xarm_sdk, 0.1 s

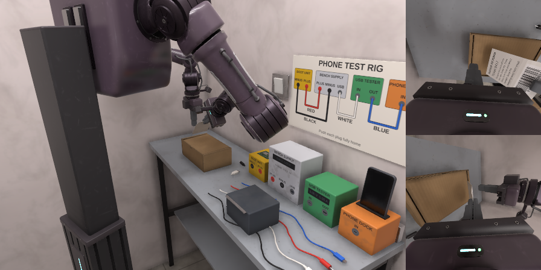R 463 73 190, 29 77 -57, 20 53 82, 0. L 505 185 148, 0 0 -100, -35 -94 0, 0. Base. Camera -369 -681 546, 69 64 -35, 67 -74 -5
right.set_servo_cartesian([463.3, 72.7, 190.1, 124.7, 0.2, 159.4])
right.set_gripper_position(0)
left.set_servo_cartesian([504.7, 184.7, 148.4, 179.8, -0.1, -20.4])
left.set_gripper_position(0)
base.move(0.0, 0.0, 0.0)

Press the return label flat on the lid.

right.set_servo_cartesian([464.3, 72.6, 189.9, 124.7, 0.2, 159.3])
left.set_servo_cartesian([505.0, 184.6, 148.1, 179.9, -0.1, -20.4])
base.move(0.0, 0.1, 0.0)
